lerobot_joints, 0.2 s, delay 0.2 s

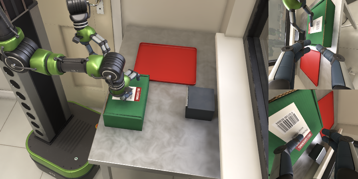R joints -13 5 95 7 -97 -72, 497 -11 126, 6 73 -68, 4 68 74, 51, tips 0 -36 146, 12 31 146, -12 31 147. L joints -49 -33 132 -1 -78 48, 334 38 178, 81 -18 -56, -58 -19 -79, 13, tips 0 16 146, 12 -15 146, -12 -15 146. Torso joints 813. Base. Camera 860 -677 985, -31 57 -76, 89 46 -1
{"right_j1.pos": -13.0, "right_j2.pos": 5.4, "right_j3.pos": 94.8, "right_j4.pos": 7.0, "right_j5.pos": -97.4, "right_j6.pos": -71.9, "right_grip.pos": 40, "right_thumb_x.pos": 0.0, "right_thumb_y.pos": -36.4, "right_thumb_z.pos": 146.3, "right_index_x.pos": 11.5, "right_index_y.pos": 31.2, "right_index_z.pos": 146.1, "right_middle_x.pos": -11.5, "right_middle_y.pos": 31.4, "right_middle_z.pos": 146.7, "left_j1.pos": -48.6, "left_j2.pos": -33.0, "left_j3.pos": 132.2, "left_j4.pos": -0.6, "left_j5.pos": -78.0, "left_j6.pos": 48.4, "left_grip.pos": 10, "left_thumb_x.pos": 0.0, "left_thumb_y.pos": 15.7, "left_thumb_z.pos": 145.8, "left_index_x.pos": 11.5, "left_index_y.pos": -14.7, "left_index_z.pos": 146.5, "left_middle_x.pos": -11.5, "left_middle_y.pos": -14.6, "left_middle_z.pos": 146.5, "t1.pos": 813.2, "forward.pos": 0.0, "left.pos": 0.0, "turn_left.pos": 0.0}

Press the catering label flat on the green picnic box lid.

{"right_j1.pos": -12.6, "right_j2.pos": 1.6, "right_j3.pos": 98.8, "right_j4.pos": 7.2, "right_j5.pos": -97.6, "right_j6.pos": -72.3, "right_grip.pos": 42, "right_thumb_x.pos": 0.0, "right_thumb_y.pos": -38.7, "right_thumb_z.pos": 146.2, "right_index_x.pos": 11.5, "right_index_y.pos": 31.3, "right_index_z.pos": 146.5, "right_middle_x.pos": -11.5, "right_middle_y.pos": 31.6, "right_middle_z.pos": 146.4, "left_j1.pos": -40.4, "left_j2.pos": -31.7, "left_j3.pos": 131.9, "left_j4.pos": 2.4, "left_j5.pos": -79.2, "left_j6.pos": 40.2, "left_grip.pos": 11, "left_thumb_x.pos": 0.0, "left_thumb_y.pos": 15.6, "left_thumb_z.pos": 145.8, "left_index_x.pos": 11.5, "left_index_y.pos": -14.6, "left_index_z.pos": 146.4, "left_middle_x.pos": -11.5, "left_middle_y.pos": -14.7, "left_middle_z.pos": 146.4, "t1.pos": 813.0, "forward.pos": 0.1, "left.pos": 0.0, "turn_left.pos": 0.0}
